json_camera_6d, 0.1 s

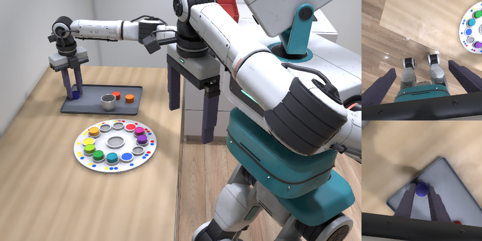R -401 -106 1416, -2 81 59, 76 -37 53, 30. L 20 -1 824, -2 80 59, -50 -52 69, 128. Base. Camera 790, 2 -80 -59
{"right": {"position": [-0.401, -0.106, 1.416], "rotation": [-0.646, -0.460, 0.609, 0.763, -0.373, 0.528], "gripper": 0.030}, "left": {"position": [0.020, -0.001, 0.824], "rotation": [-0.865, 0.287, -0.412, -0.502, -0.521, 0.690], "gripper": 0.128}, "base": [0.000, 0.000, 0.000]}

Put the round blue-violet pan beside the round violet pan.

{"right": {"position": [-0.401, -0.112, 1.412], "rotation": [-0.646, -0.461, 0.609, 0.763, -0.372, 0.528], "gripper": 0.000}, "left": {"position": [0.020, -0.001, 0.824], "rotation": [-0.865, 0.287, -0.412, -0.502, -0.521, 0.690], "gripper": 0.128}, "base": [0.000, 0.000, 0.000]}
